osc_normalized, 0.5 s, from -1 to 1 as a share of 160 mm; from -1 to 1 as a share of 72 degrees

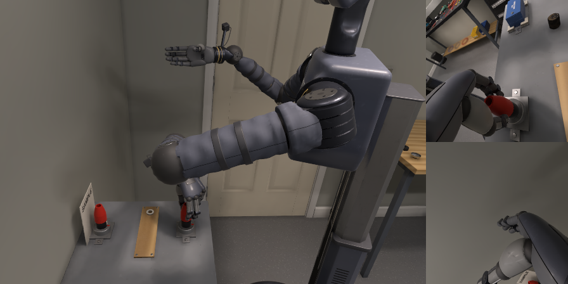R 542 -177 517, 27 95 17, 95 -23 -20, 96, tips 15 -12 123, 21 106 124, 4 106 125, -13 107 122, -28 104 102. L 397 126 78, 0 0 -100, 78 -63 0, 29, tips 15 -24 124, 24 -68 126, 6 -68 125, -10 -43 56, -22 -42 51. Base. Camera 144 831 741, 22 -85 -47, -96 -28 6

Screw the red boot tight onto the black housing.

[0.000, 0.000, 0.000, 0.000, 0.000, 0.000, -1.00, 0.000, 0.000, 0.000, 0.000, 0.000, 0.000, 0.000, 0.000, 0.000, 0.000, 0.000, 0.000, 0.000, 0.000, 0.000, 0.000, 0.000, 0.000, 0.000, 0.000, 0.000, 0.13, -0.010, 0.140, 0.025, 0.011, -0.111, 0.011, 0.000, -0.089, 0.017, 0.000, 0.007, 0.010, 0.000, 0.000, 0.000, 0.000, 0.000, 0.000]
